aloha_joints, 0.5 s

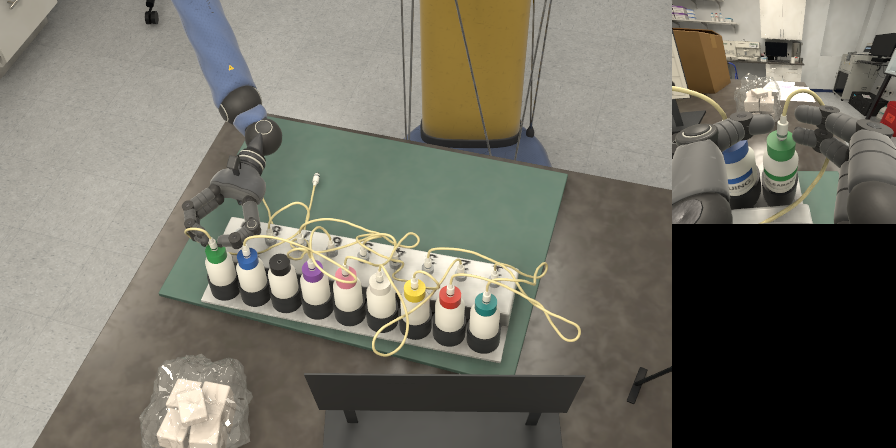R joints 95 52 -133 92 25 -54 -167, 1049 -504 179, 96 -26 -13, -27 -96 -2, 22, tips 0 -23 158, 15 21 160, -15 22 160. Torso joints 785. Base. Camera 2120 -38 1548, -63 -13 -77, -10 99 -8
[1.659, 0.913, -2.317, 1.609, 0.429, -0.936, -2.911, 0.14, 0.000, -0.023, 0.158, 0.015, 0.021, 0.160, -0.015, 0.022, 0.160, 0.785, 0.000, 0.000, 0.000]

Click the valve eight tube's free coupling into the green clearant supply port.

[1.630, 0.861, -2.402, 1.556, 0.734, -0.962, -3.015, 0.14, 0.000, -0.023, 0.158, 0.015, 0.021, 0.160, -0.015, 0.022, 0.160, 0.785, 0.000, 0.000, 0.000]
